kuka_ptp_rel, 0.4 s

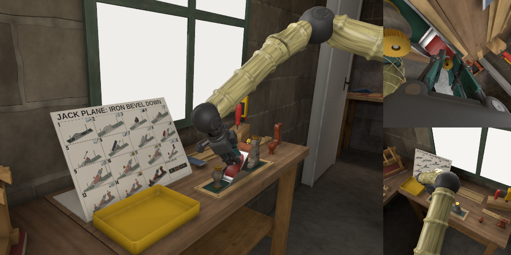R joints 112 17 37 81 -68 -96 -135, 785 -256 87, -35 -61 -71, 13 -78 61, 19. Torso joints 680. Base. Camera 773 658 426, 16 -95 -26, -98 -18 3

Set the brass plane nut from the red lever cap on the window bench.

PTP_REL {A1 1.37, A2 2.04, A3 2.00, A4 -0.83, A5 0.50, A6 3.06, A7 -0.12}
GRIP(9.0)
